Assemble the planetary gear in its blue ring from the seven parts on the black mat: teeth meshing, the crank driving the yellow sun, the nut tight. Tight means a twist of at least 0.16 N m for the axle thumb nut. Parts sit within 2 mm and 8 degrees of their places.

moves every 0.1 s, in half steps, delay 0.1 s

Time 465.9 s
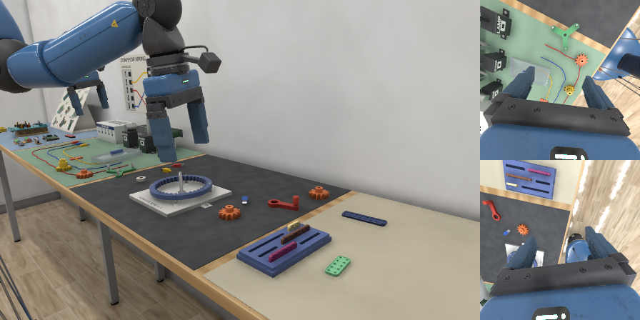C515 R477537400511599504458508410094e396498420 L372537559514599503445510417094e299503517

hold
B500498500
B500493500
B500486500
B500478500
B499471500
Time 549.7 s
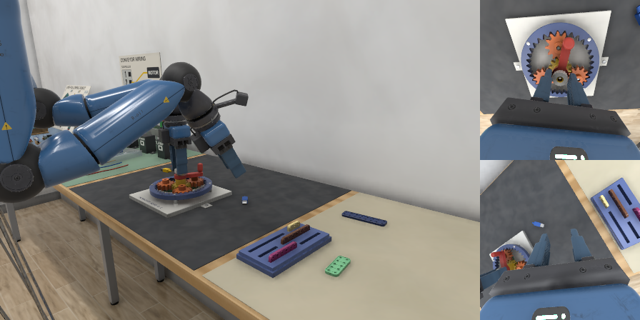C515 R497559442541586531538515409042e413537379 L456573487500600500549501413037e380522464

L500498500500500500500
L500500500500492500500
L500500500500454500500
L501498502500412500500
L500498500500394500500
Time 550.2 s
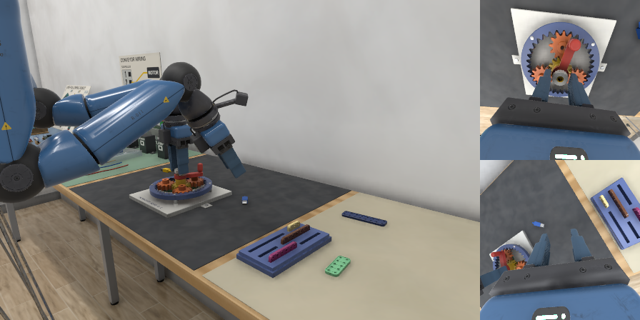C515 R497559442541586531538515409042e413537379 L456573487499600500568501427035e380522464

L500500500500390500500
L500500500500390500500
L500500500502390499500
L500498500502390499500
L499500498500390500500
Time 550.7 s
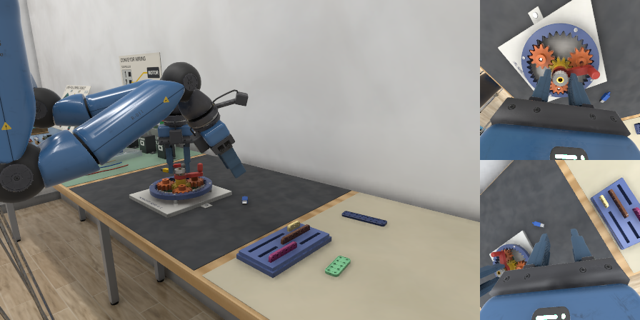C515 R497559442541586531538515409042e413537379 L456573487499600501597500523035e381522464

L500500500500392500500
L500500500500392500500
L500498500500390500500
L500498500500390500500
L500500500502390499500
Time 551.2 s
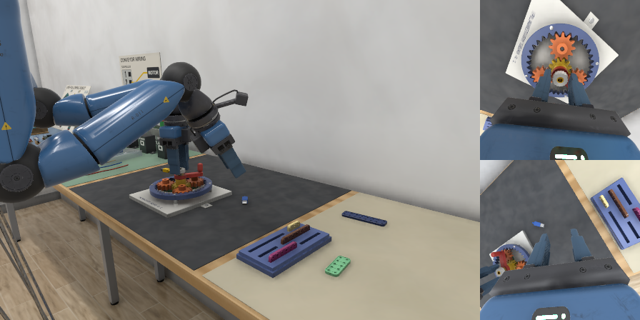C515 R497559442541586531538515409042e413537379 L456572487499600500529500596035e381522464

L500500500502390499500
L500500500500390500500
L500498500500392500500
L500500500500390500500
L500500500501390497500
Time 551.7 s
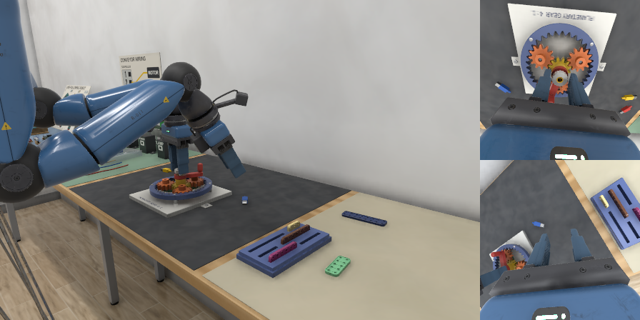C515 R497559442541586531538515409042e413537379 L456572488499600500432499573035e381522464

L498500501502390499500
L497498499500390500500
L499498498500390500500
L500500500500392500500
L500500500500392500500
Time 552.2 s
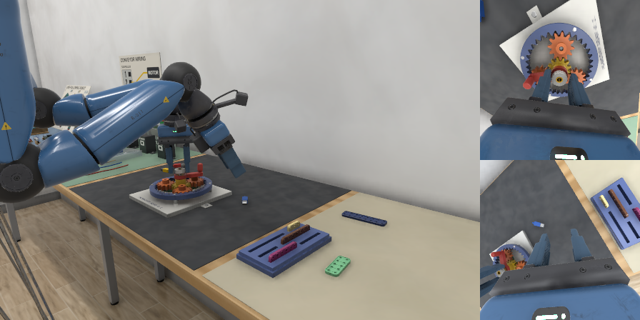C515 R497559442541586531538515409042e413537379 L456572487499600500403499478035e381522464

L500500500501390497500
L500500500502390499500
L500500500500390500500
L500498500500390500500
L500498500500398500500
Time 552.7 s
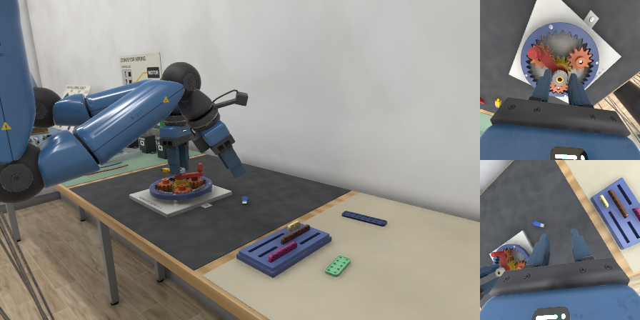C515 R497559442541586531538515409042e413537379 L456573488499600500471500404035e381522464

L500500500502438499500
L500500500502478499500
hold
L500498500500500500488
hold
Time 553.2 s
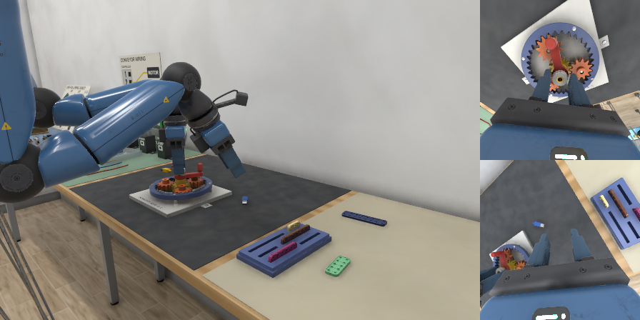C515 R497559442541586531538515409042e413537379 L456572487499600501509501400035e381522464

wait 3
L499500498500500500494
hold
hold
L500500500500548500500
L500500500498594501500
L500500500498608501500
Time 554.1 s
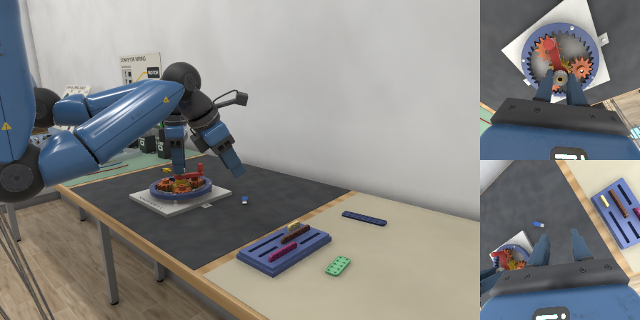C515 R497559442541586531538515409042e413537379 L456572488500600501494501400029e381522464

L499500498500610500500
L499500498500610500500
L499500498498610501500
L499500498498610501500
L499500498498610501500
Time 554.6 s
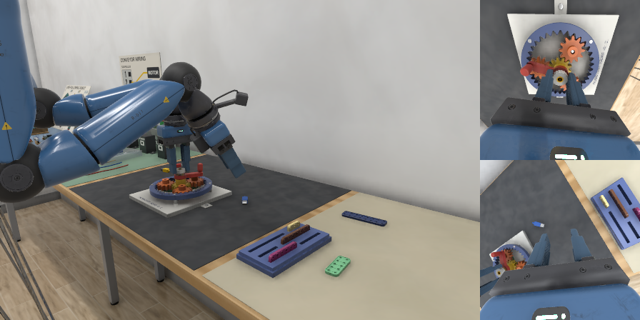C515 R497559442541586531538515409042e413537379 L456572488500600501411500454029e380522464

L499500498499610503500
L497500499501610502500
L497500499500610500500
L497500499498610501500
L497500499499610503500
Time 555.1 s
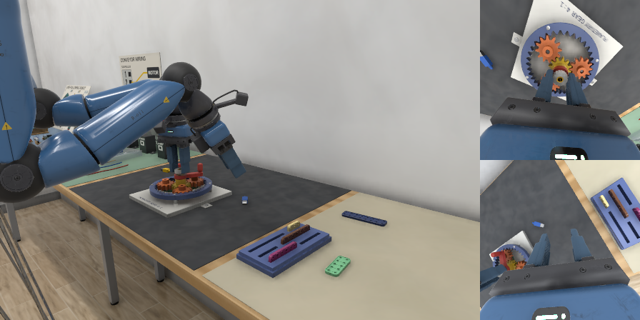C515 R497559442541586531538515409042e413537379 L456572488500600501416500554029e380522464

L497500499501608502500
L497500499500610500500
L497500499501610502500
L497500499501610502500
L497500499499610503500
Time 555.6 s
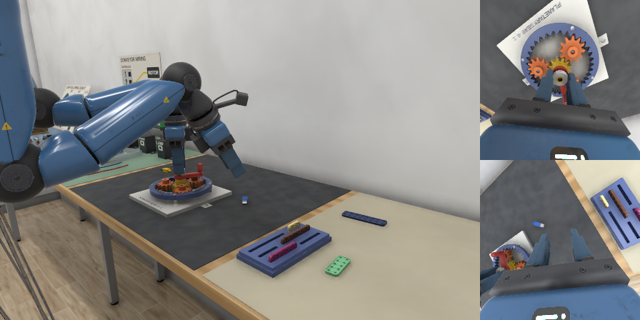C515 R497559442541586531538515409042e413537379 L456573488500600501505499600029e380522464

L497500499498610501500
L497500499500610500500
L497500499500610500500
L497500499501610502500
L497500499501608502500
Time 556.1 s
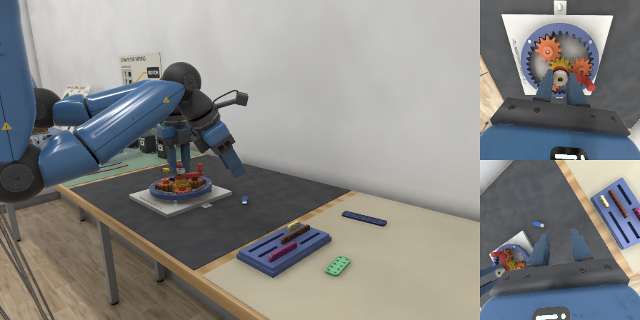C515 R497559442541586531538515409042e413537379 L456573488500600500589500546029e380522464

L497500499498610501500
L497500499498610501500
L497500499501610502500
L497500499501610502500
L498500501498602501510
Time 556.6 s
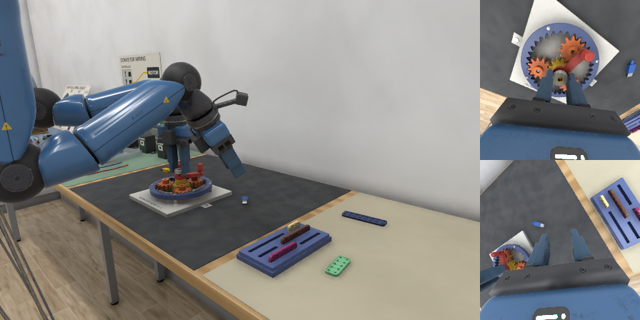C515 R497559442541586531538515409042e413537379 L456573487500600501584500446029e380522464

L500500500498562501507
L500500500500522500500
L500500500
L500500500500492500500
L500500500500452500500
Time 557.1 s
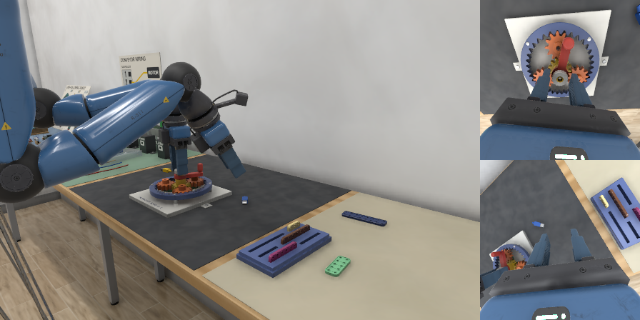C515 R497559442541586531538515409042e413537379 L456573487500600500548500413035e380522464

L500498500500412500500
L500498500500394500500
L500500500502390499500
L500500500502390499500
L500500500500390500500
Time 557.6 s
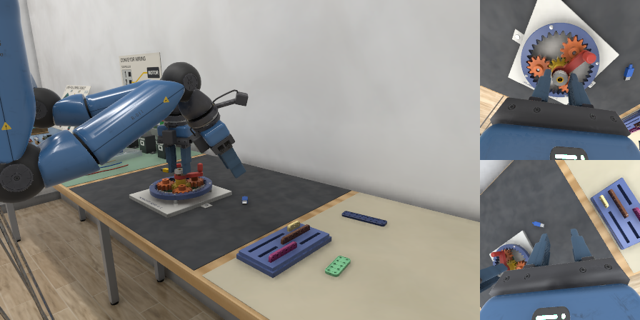C515 R497559442541586531538515409042e413537379 L456573488500600500596500471036e380522464

L498500501500390500500
L498498501500390500500
L500498500500390500500
L500500500500392500500
L499500498500392500500
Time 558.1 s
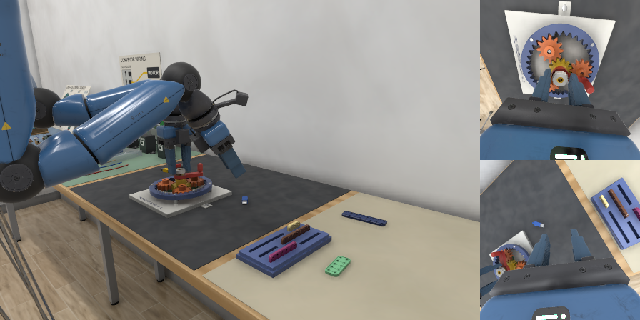C515 R497559442541586531538515409042e413537379 L456573488500600500573500568036e380522464

L499500498500390500500
L500500500500390500500
L500500500500390500500
L500498500502390499500
L500498500502390499500
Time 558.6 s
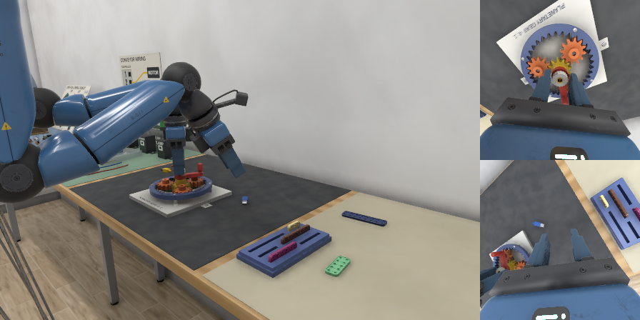C515 R497559442541586531538515409042e413537379 L456573487499600500478500598036e381522464

L500500500500390500500
L500500500500390500500
L500500500500392500500
L500500500500392500500
L500498500502390499500
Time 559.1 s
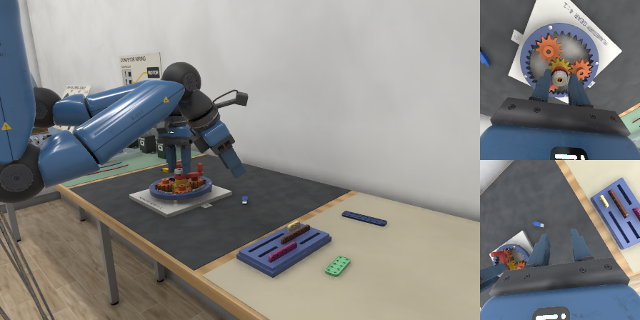C515 R497559442541586531538515409042e413537379 L456573487499600500405499530036e381522464

L500498500501390497500
L500500500499390498500
L498500501500390500500
L500500500500390500500
L499500498500390500500
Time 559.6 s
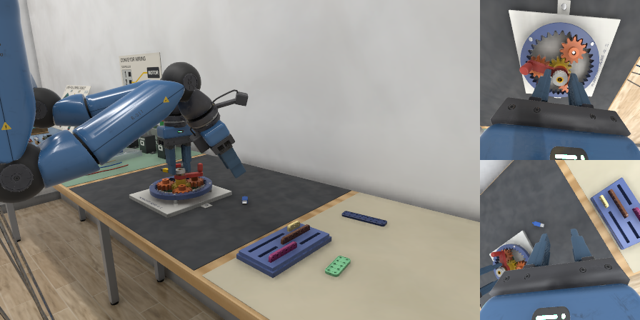C515 R497559442541586531538515409042e413537379 L456573488499600500426500432036e381522464

L499498498500390500500
L500498500502398499500
L500500500502438499500
L500500500500478500500
hold
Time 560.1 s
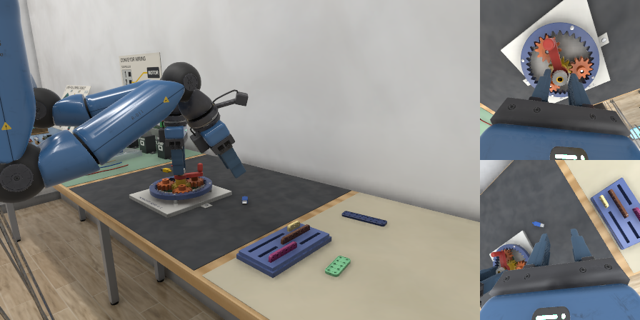C515 R497559442541586531538515409042e413537379 L456573487500600500507500400036e380522464

L500500500500500500488
hold
hold
hold
hold
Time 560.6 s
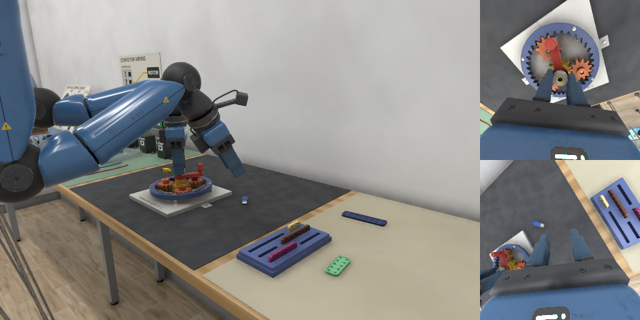C515 R497559442541586531538515409042e413537379 L456573488500600500509500400029e380522464

L500498500500502500494
hold
L500498500500500500500
hold
L499498498500508500500
L499500498500546500500
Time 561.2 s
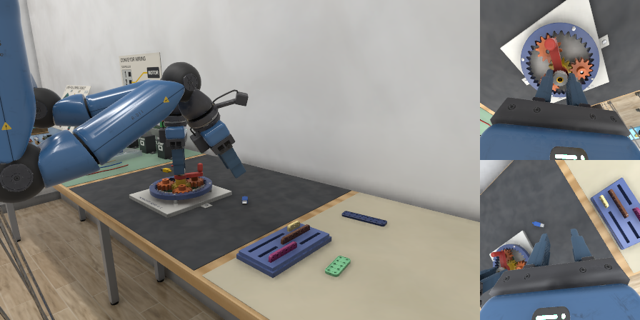C515 R497559442541586531538515409042e413537379 L456573488500600500507500400029e381522464

L499500498500588500500
L499500498500606500500
L499500498500608500500
L499500498498608501500
L499500498498610501500
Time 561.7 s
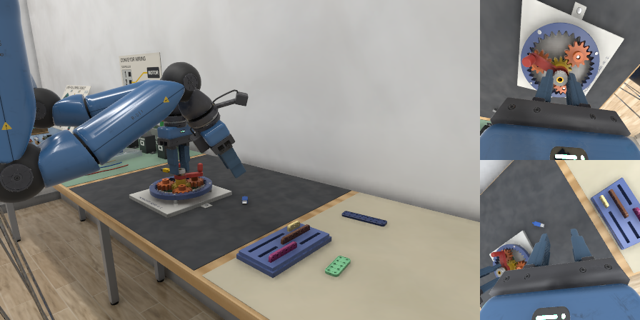C515 R497559442541586531538515409042e413537379 L456573488500600500430500429029e380522464

L499500498500610500500
L497500499500610500500
L497500499499610503500
L497500499499610503500
L499500498500610500500
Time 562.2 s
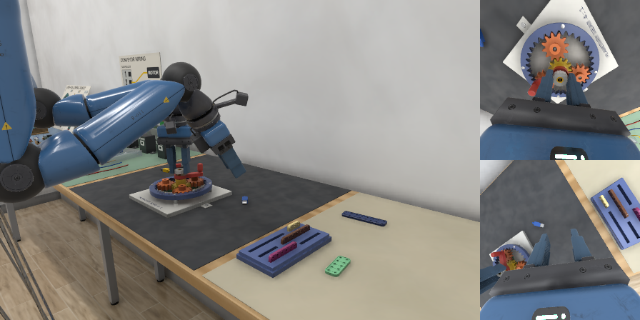C515 R497559442541586531538515409042e413537379 L456573488500600500403500525029e380522464

L499500498500610500500
L497500499501610502500
L497500499499610503500
L497500499499610503500
L497500499500610500500
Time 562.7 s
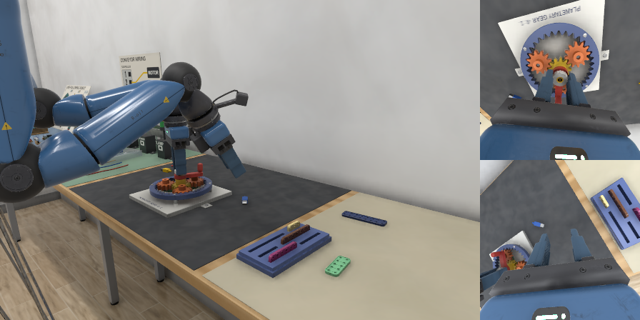C515 R497559442541586531538515409042e413537379 L456573488500600500474500597029e380522464

L497500499500608500500
L497500499501608502500
L497500499501610502500
L497500499499610503500
L497500499498610501500
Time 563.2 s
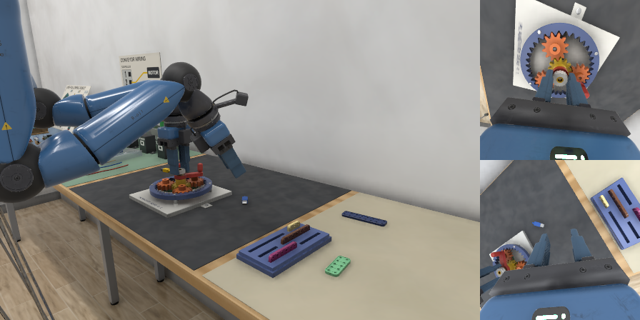C515 R497559442541586531538515409042e413537379 L456573488500600501570500571029e380522464

L497500499500610500500
L497500499500610500500
L497500499499610503500
L497500499499610503500
L497500499500608500500
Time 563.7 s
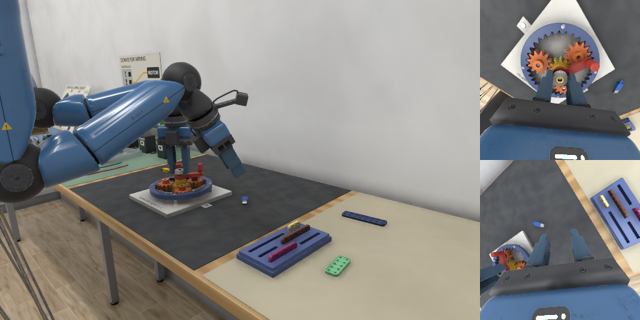C515 R497559442541586531538515409042e413537379 L456573487499600500597501475029e380522464

L498500501500610500500
L498500501498602501510
L497500499500562500506
L499500498500522500500
hold
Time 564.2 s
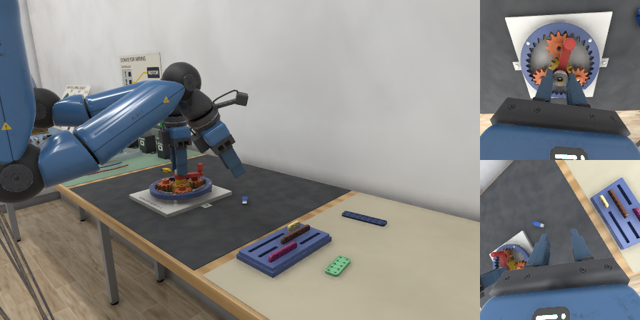C515 R497559442541586531538515409042e413537379 L456573487500600501549500413029e380522464

hold
L500498500
L500498500500492500500
L501498502500458500500
L500500500500420500500
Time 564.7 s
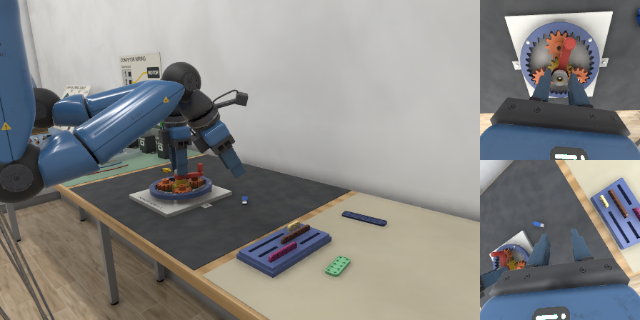C515 R497559442541586531538515409042e413537379 L456573487500600500555500416035e380522464

L500500500500404500500
L500500500500402500500
L500498500502400499500
L500498500502400499500
L500500500500400500500
